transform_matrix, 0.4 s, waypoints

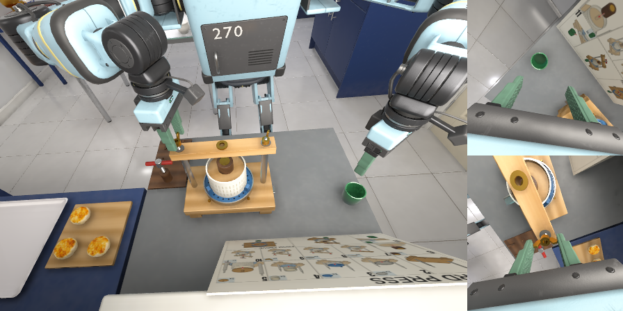R 480 -198 1000, 0 0 -100, 98 -21 0, 42. L 549 248 932, 0 0 -100, 53 -85 0, 78. Base. Camera 829 -61 1340, -63 -2 -77, 7 99 -8
right matrix: 0.214 0.977 -0.001 0.480 0.977 -0.214 -0.005 -0.198 -0.005 0.000 -1.000 1.000; gripper: 0.042
left matrix: 0.850 0.527 -0.002 0.549 0.527 -0.850 -0.004 0.248 -0.004 0.002 -1.000 0.932; gripper: 0.078
base: 0.000 0.000 0.000

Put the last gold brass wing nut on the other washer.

right matrix: 0.214 0.977 -0.001 0.480 0.977 -0.214 -0.006 -0.198 -0.006 0.000 -1.000 0.990; gripper: 0.032
left matrix: 0.850 0.527 -0.002 0.549 0.527 -0.850 -0.004 0.249 -0.004 0.002 -1.000 0.932
